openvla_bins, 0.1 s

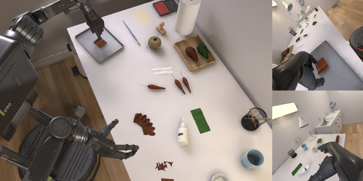R -37 152 875, 68 -16 72, 58 72 -38, 96, tips 15 -12 123, 21 106 124, 4 106 125, -13 107 122, -28 104 102. L -225 -315 1443, 4 47 88, -63 -67 39, 26, tips 15 -19 124, 15 -77 125, 6 -43 74, -10 -40 66, -21 -39 59. Camera 1165, 1 -48 -88

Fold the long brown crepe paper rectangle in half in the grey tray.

128 128 128 128 128 128 255 128 128 128 128 128 128 128 128 128 128 128 128 128 128 128 125 116 114 126 139 125 86 128 128 128 128 128 128 128 128 128 128 128 128 128 128 128
